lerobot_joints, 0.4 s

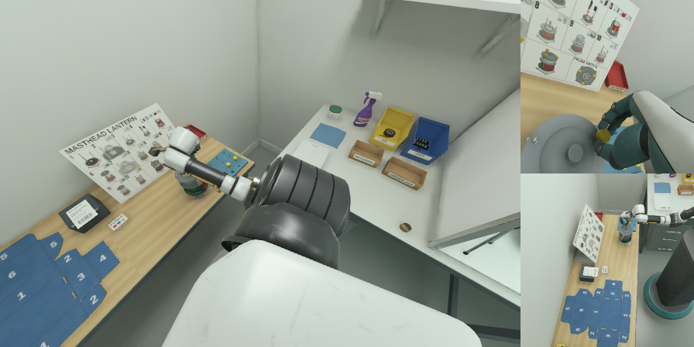R joints 13 23 99 -2 -84 44, 479 -427 972, 0 1 -100, 72 -69 0, 14, tips 16 32 124, 23 62 125, 6 62 125, -10 42 56, -22 42 51. Torso joints 460. Base. Head -69 54. Camera 16 -75 1553, 22 -55 -81, -93 -37 0
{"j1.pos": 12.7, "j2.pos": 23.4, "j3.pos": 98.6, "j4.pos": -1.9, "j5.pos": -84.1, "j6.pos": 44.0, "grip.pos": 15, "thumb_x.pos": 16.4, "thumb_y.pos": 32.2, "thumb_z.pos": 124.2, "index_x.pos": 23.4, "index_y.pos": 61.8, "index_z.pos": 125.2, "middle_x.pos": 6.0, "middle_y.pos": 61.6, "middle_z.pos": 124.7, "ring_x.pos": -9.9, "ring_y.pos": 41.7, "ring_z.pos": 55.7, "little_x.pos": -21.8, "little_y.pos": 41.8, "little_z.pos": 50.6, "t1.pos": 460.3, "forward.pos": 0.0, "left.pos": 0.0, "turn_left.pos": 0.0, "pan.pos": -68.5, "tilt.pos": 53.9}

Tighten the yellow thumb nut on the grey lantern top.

{"j1.pos": 29.0, "j2.pos": 11.8, "j3.pos": 75.3, "j4.pos": -27.9, "j5.pos": -104.9, "j6.pos": 85.5, "grip.pos": 0, "thumb_x.pos": 19.7, "thumb_y.pos": 50.7, "thumb_z.pos": 117.5, "index_x.pos": 21.4, "index_y.pos": 51.6, "index_z.pos": 121.4, "middle_x.pos": 6.0, "middle_y.pos": 53.4, "middle_z.pos": 120.8, "ring_x.pos": -9.8, "ring_y.pos": 43.1, "ring_z.pos": 56.5, "little_x.pos": -21.8, "little_y.pos": 41.9, "little_z.pos": 51.4, "t1.pos": 460.4, "forward.pos": 0.1, "left.pos": 0.0, "turn_left.pos": 0.0, "pan.pos": -68.5, "tilt.pos": 53.8}
